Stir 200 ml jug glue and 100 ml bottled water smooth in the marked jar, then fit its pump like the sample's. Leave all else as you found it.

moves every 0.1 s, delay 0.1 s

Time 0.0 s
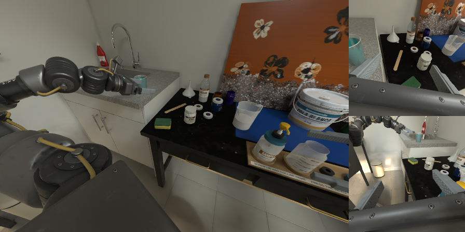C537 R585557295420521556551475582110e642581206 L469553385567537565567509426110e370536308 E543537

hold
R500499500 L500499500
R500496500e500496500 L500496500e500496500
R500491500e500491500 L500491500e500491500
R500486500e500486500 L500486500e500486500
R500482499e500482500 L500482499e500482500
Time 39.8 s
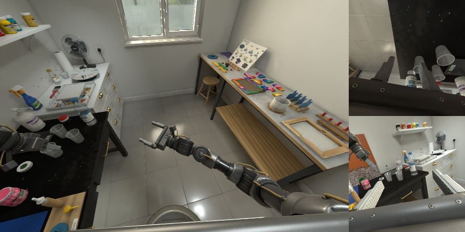C546 R464622345409495540540500591110e583631283 L353627321500594534400500499055e342553240 E497546

B503499547
L500500500 B503499553
B504499559
B505499562
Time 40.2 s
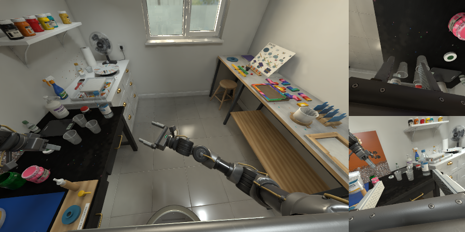C546 R464622344409495540540500591110e583631283 L353627321500594534400500499055e342552241 E497546

R499500500 L500500499 B505499568
B505499572
B505499576
L500499499 B505499579
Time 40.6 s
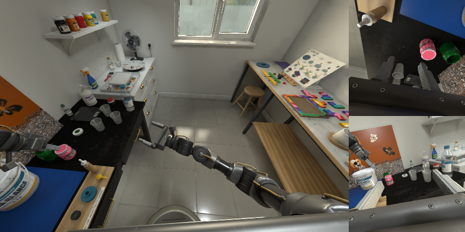C546 R464622345409495540540500591110e583631282 L353627321500594534400500499055e342552242 E497546

B505499582
L500499499 B506500585
B507499587
B507499589
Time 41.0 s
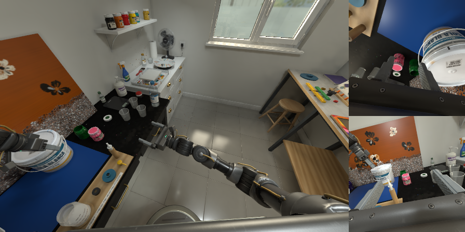C546 R464622345409495540540500591110e584631282 L352627321500594535400500499055e343552242 E497546

B506499593
L500500499 B506499593
B507499592
B507499592
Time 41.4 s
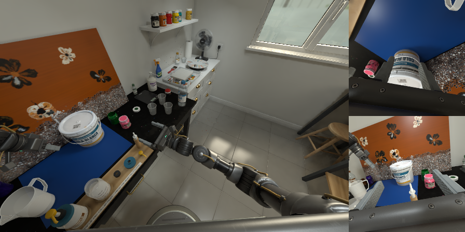C546 R464622345409495540540500592110e584631282 L353627321500594535400500499055e343552243 E497546

B507499592
B506499591
B507499591
B507499588
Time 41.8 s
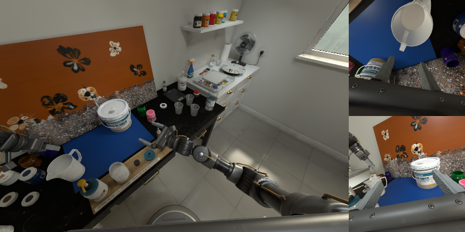C546 R464622344409495540540500591110e584631282 L352627321500594534400500499055e342552243 E497546

B507499585
B506499584
B506499580
B506499576
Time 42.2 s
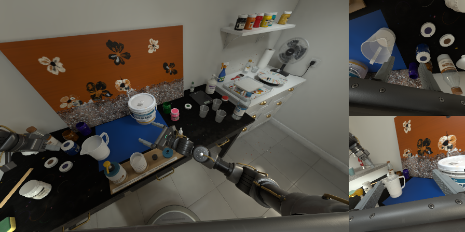C546 R464622344409495540540500591110e584631282 L352627321500594534400500499055e342552242 E497546

B506499572
B506499567
L501500501 B506498562
B505498557
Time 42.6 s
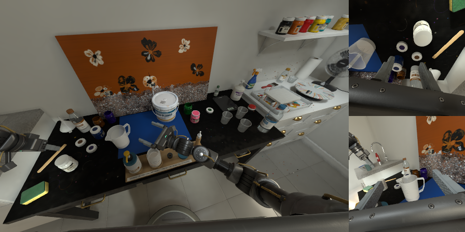C546 R464622345409495540540500591110e583631283 L353627321500594535400500499055e343552241 E497546

B505498551
L501499500 B504498546
R501500500 B504498540
B503498535
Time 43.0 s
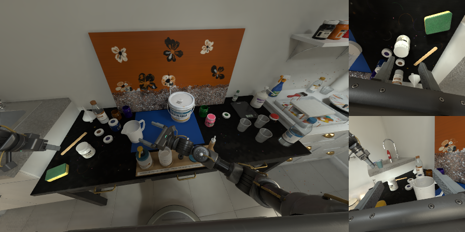C546 R464622345409495540540500591110e583631284 L353627321500594535400500499055e342552241 E497546

R502500500 B503498528
L501500501 B502498521
B502498514
L501500502 B501498508
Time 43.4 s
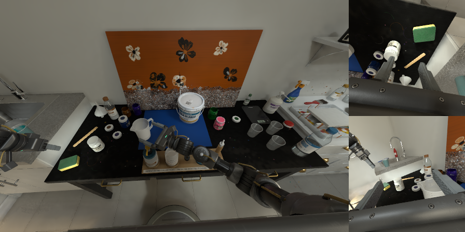C546 R464622345409495540540500591110e583631284 L353627321500594535400500499055e342552239 E497546

R501500501
hold
R501499500 L500499499
hold
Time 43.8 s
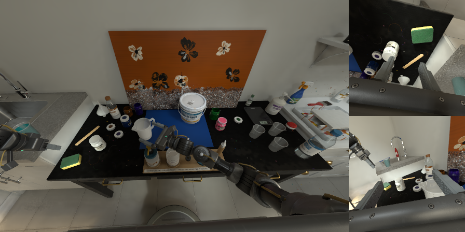C546 R464622345409495540540500591110e582631285 L353627322500594535400500499055e342553239 E497546

hold
hold
R513499499495502502500 B500500500
R528498498489504503500
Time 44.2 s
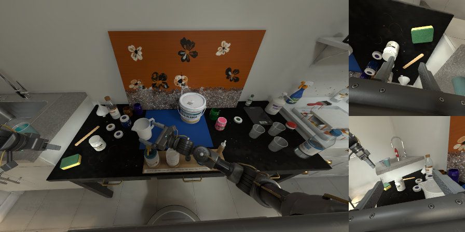C546 R464622345409495540540501591110e582631285 L353627321500594535400500499055e342553239 E497546

R546497497483506505500
R555496497479508507500
R561496497477509509500
R560496496477510510500
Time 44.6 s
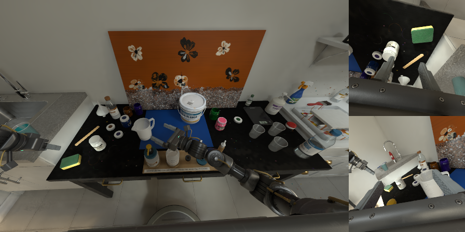C546 R483620344413499550548526584110e594632278 L353627321500594535400500499055e342553239 E497546

R561496496478510510500
R560496496478511511500
R561496497479511511500
R561496497479511512500
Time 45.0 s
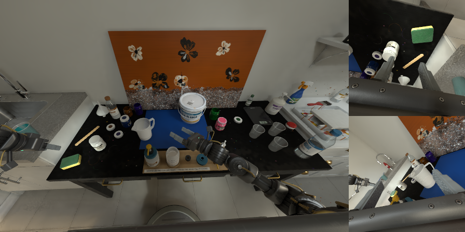C546 R508619342421505561552557563110e612629266 L353627321500594535400500499055e342553239 E497546

R561496497480512513500
R561496497480512513500
R562496496481513514500
R561496496482513514500
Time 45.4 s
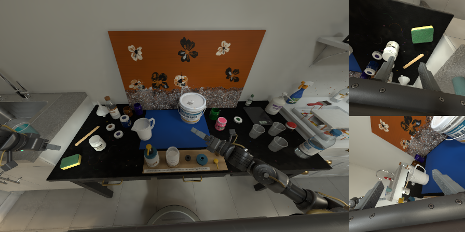C546 R533617341431511571548580535110e630619255 L353627321500594535400500499055e342553239 E497546

R562497496483513515500
R562496497483513515500
R562498497484514516500
R562499497484515517500
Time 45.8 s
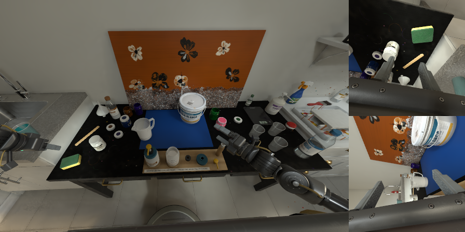C546 R558615339442516580533594505110e645602244 L353627321500594535400500499055e342553239 E497546

R562501496485515517500e527442488
R564502496486515517500e524437496
R564505496487516518500e520437503
R563508496487516518500
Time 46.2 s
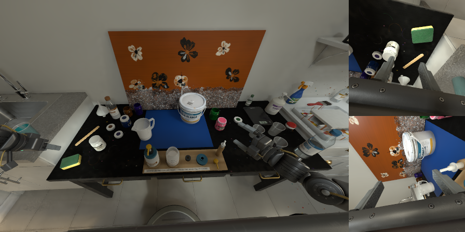C546 R583616337454521586508598481110e657578239 L353627321500594535400500499055e342553239 E497546

R563510497488516518500
R563512497489516518500
R562514496491517518500
R563515495491517518500
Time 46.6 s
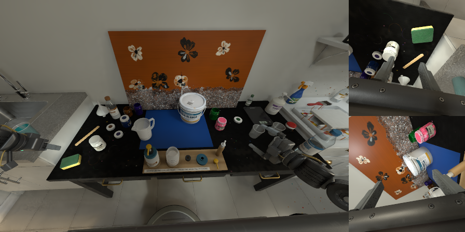C546 R607620336467526591478591466110e661554250 L353627321500594535400500499055e342553239 E497546

R564516494492518519500
R564516494493518519500
R564517494493518519500
R563518494494518519500
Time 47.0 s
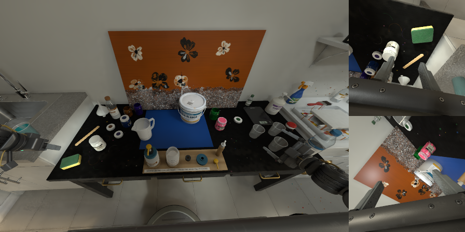C546 R632626334481529594447577465110e660548256 L353627321500594535400500499055e342553239 E497546

R563518495495519519500
R563518494496519519500
R563517493497519518500
R563517492497519518500
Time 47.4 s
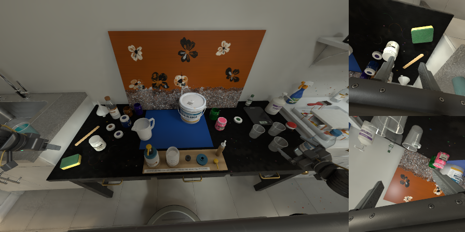C546 R656632332495532595421557477110e660550252 L353627321500594535400500499055e342553239 E497546

R563518493498519519500
R563517493499519519500
R563518493500519519500
R564518492501520519500
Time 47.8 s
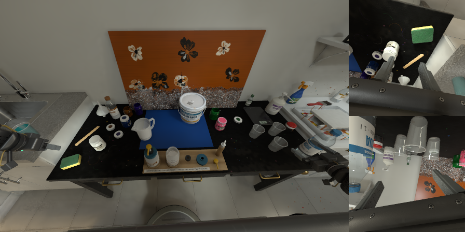C546 R680639329510535593406533498110e661556247 L353627321500594535400500499055e342553239 E497546

R563518492502520519500
R561517492502519518500
R550515493502516514500
R538511494502512510500
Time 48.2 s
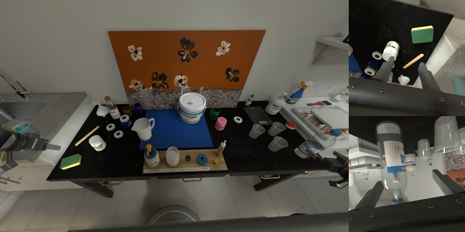C546 R702644327522537590403510520110e659569240 L353627321500594535400500499055e342553239 E497546

R521507496501507506500
hold
hold
hold
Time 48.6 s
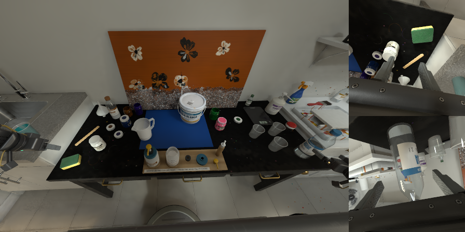C546 R712647326529537588405499531110e658576238 L353627321500594535400500499055e342553239 E497546

hold
hold
R500501500
hold
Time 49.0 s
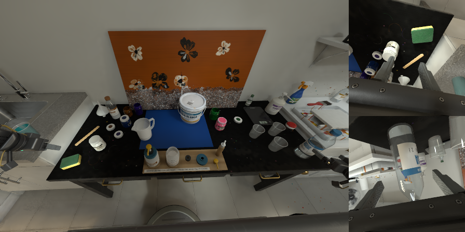C546 R712648326529538588405500531110e658576238 L353627321500594535400500499055e342553239 E497546

hold
hold
R502504508
R504508517
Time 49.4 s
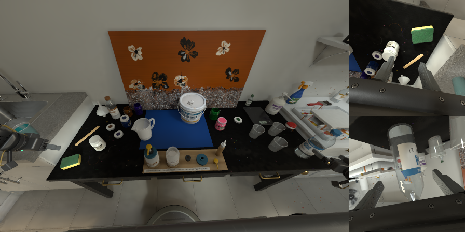C546 R712648326529538588405500531110e658576238 L353627321500594535400500499055e342553239 E497546

R507512526
R509514531
R510514533
R510513531500500500481
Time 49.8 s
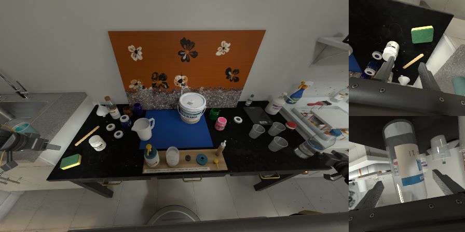C546 R715653337529537588405500531110e654586244 L353627321500594535400500499055e342553239 E497546

R508510526
R505508520
R504504513
R503502507
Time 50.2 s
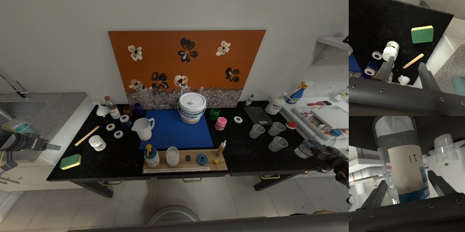C546 R718657346528537588405500531091e646597261 L353627321500594535400500499055e342553238 E497546

hold
hold
hold
R500500500500501500477
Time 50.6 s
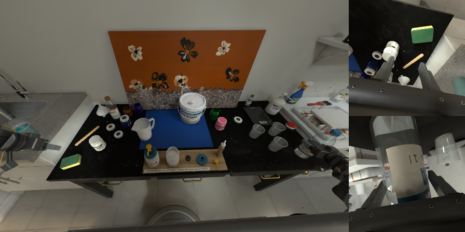C546 R718657348528537588405500531091e643598268 L353627321500594535400500499055e342553238 E497546

hold
hold
hold
hold
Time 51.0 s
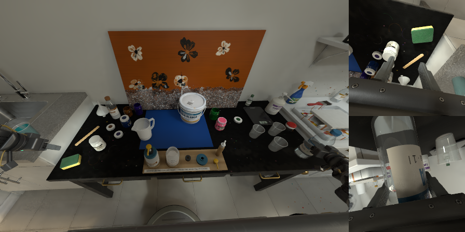C546 R718657348529537588405500532073e643598266 L353627321500594535400500499055e342553239 E497546

hold
R500495500
R500486500
R501476500
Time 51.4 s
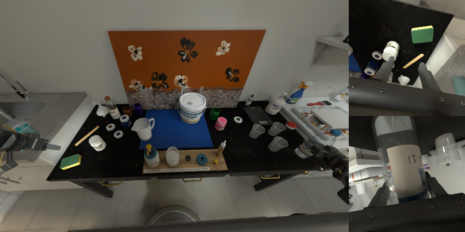C546 R718657348529538588405500532070e644597265 L353627321500594534400500499055e342553238 E497546

R501470499
R499475498
R498485499
R499495500500499500500
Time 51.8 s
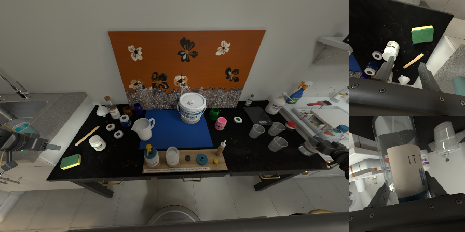C546 R718648348529538588405500532070e651589256 L353627321500594535400500499055e342553239 E497546

hold
hold
R491490500500499499500 L508498508500511503505
R481480501500497498500 L518495517500524507500
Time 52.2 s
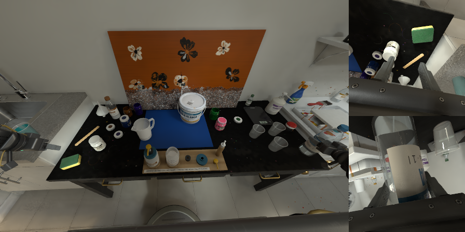C546 R718648348529538588405500531070e651588255 L353627321500594534400500500055e341553238 E497546

R470469503499494498500 L529492529500538511500
R462465505499493498500 L536491535499547513500
R456466507499492498500 L541490540500552514500e512509552
R451472507499492498500 L541490540501553515500e514493553
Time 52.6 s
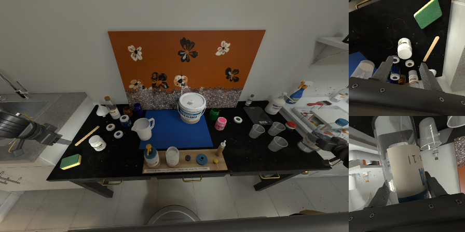C546 R706636349523538589403503524070e658574248 L366623334505594533416486552060e344559251 E497546

R448478507499491497500 L541489540502554515500e516482552
R446484506499491497500 L541489539502553514500e518474549
R446489506499492497500 L540488539503553513500e521473547
R446492506499492498500 L540488538504553513500e524478545
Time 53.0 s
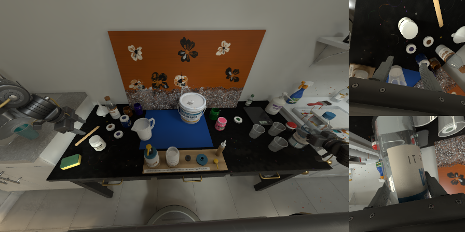C546 R685629352514540591401507513070e660556249 L382619350509595530478473594060e350553272 E497546

R444494507499492498500 L541489536505553513500e527484543
R445496506499492497500 L542489533505553512500e528483540
R444497507500492497500 L544488530506554512500e530480537
R445498506500492498500 L545488525507553511500e529482532
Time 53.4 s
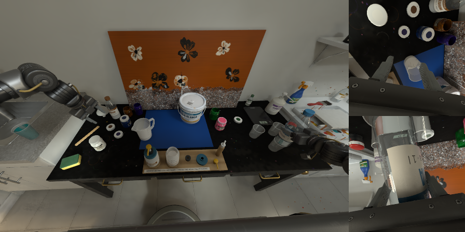C546 R663628354506541591401511502070e660551250 L399615364514595527551470580060e361546290 E497546

R444499506500492498500 L547489519508553511500e528487528
R445497506500492497500 L548488515508553511500e528485525
R444498506500492497500 L549489509509553511500
R444498506499492498500 L550488505509553510500
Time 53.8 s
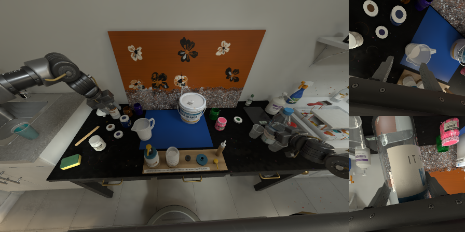C546 R641628357498541591401514492070e660557249 L419610372518595525595477520060e373539302 E497546

R445498506500492498500 L552488500510553510500
R445498505500492498500 L553489496510553509500
R444498505500492498500 L555489492511553509500
R445497506500492497500 L555488489511552508500
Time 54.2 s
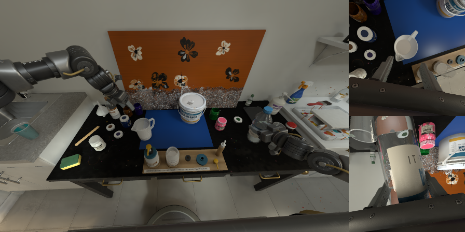C546 R618628360490542590403517481070e658571248 L440605372523595522585492447060e384533309 E497546

R444498506500492497500 L557488488512553508500
R444498505500492497500e485535516 L556488488513553508500e531482512
R445499505500492498500e483533519 L556489488514553507500e532482511
R445498505500492498500e481532520 L555488489514552507500
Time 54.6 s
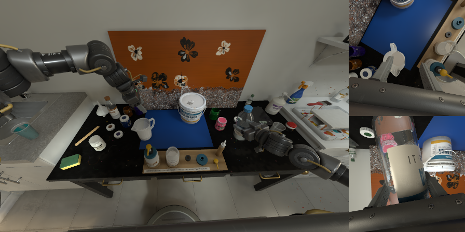C546 R596627363482543589407521471070e653586252 L463601368527594520527513405060e395527315 E497546

R444498505500492498500e477533522 L556488488514553507500
R444498505501492497500e475531524 L555488488514551506500
R445499505501492497500 L546490490513542504500
R445499505501492498500 L533493493510531503500
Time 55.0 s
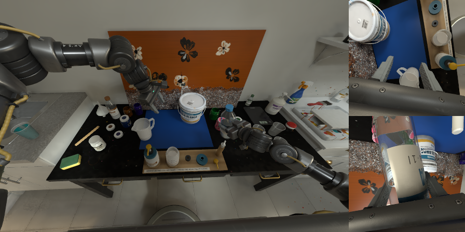C546 R574628365474543586411525461070e644599261 L486596363532593517457531415060e410520318 E497546

R445498505500492498500 L516496496505517501500
R443498505500492497500 L505498498
R445498506501493497500
R444500505501492497500
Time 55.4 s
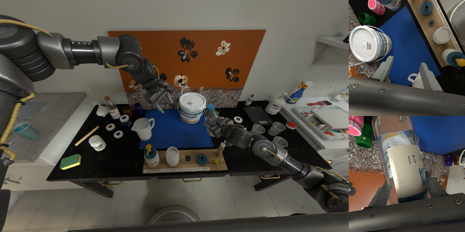C546 R552628368467544583417528452070e632610272 L492595362534593516439535429060e416517319 E497546

R445501505501492498500
R445502504501492498500
R446506504501493497500e462514521
R447508504501493497500
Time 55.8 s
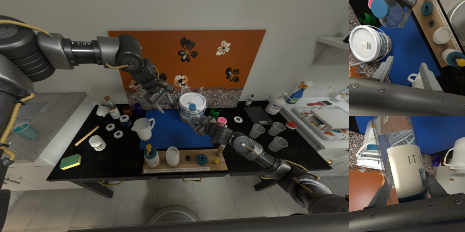C546 R532629370460544580422531445070e616618282 L492595362534593516440535428060e416518319 E497546

R448512505501492497500
R451516504501492498500
R461516503501494498500
R472513501501496499500
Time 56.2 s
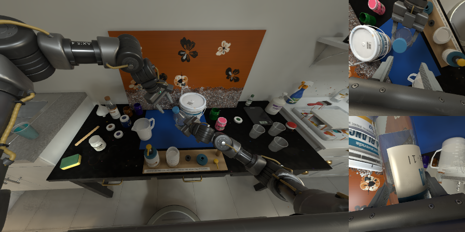C546 R509635373453545576431535437070e601623288 L492595362534593516440535428060e416518319 E497546

R485506500
R495501499500499499500
hold
hold
